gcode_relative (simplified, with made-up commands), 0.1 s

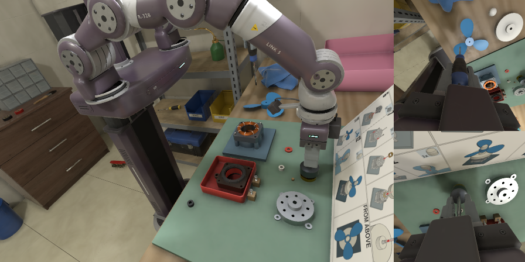R 583 -122 84, 0 1 -100, -1 -100 -1, 24. L 353 243 256, 0 0 -100, 77 -63 0, 29. Base. Camera 584 -545 497, -49 66 -57, 87 43 -24

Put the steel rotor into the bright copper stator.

T1 G91 G1 X0.0 Y0.1 Z-0.7
T2 G91 G1 X-0.3 Y0.0 Z0.1 A0.0 B0.0 C0.0 S0.4
